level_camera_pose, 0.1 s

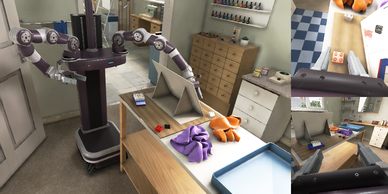R -379 558 1171, 94 7 -32, -30 -21 -93, 94. L 406 709 1285, 33 65 -68, -90 0 -44, 48. Base. Camera 1549, 3 49 87, 100 -5 0
R405640543594507468470479407094 L602677571533565432410500456048 B500500500

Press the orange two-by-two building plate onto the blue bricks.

R405639543 L602680571533565432410500456048
